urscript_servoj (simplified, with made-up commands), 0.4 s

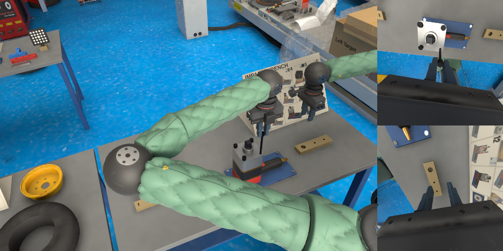R joints 84 54 -87 127 -94 91 -7, 611 -196 170, 0 0 -100, 98 -19 0, 34. L joints 106 45 -96 131 101 -86 67, 558 108 285, 0 0 -100, -29 -96 0, 15. Torso joints 666. Camera 3 675 1035, 66 -33 -67, -52 -85 -9
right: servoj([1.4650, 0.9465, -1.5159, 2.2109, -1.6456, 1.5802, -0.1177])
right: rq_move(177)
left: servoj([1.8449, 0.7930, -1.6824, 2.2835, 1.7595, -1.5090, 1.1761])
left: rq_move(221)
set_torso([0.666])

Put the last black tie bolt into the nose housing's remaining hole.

left: servoj([1.7995, 0.7902, -1.7315, 2.2943, 1.6823, -1.4648, 1.4978])
left: rq_move(240)
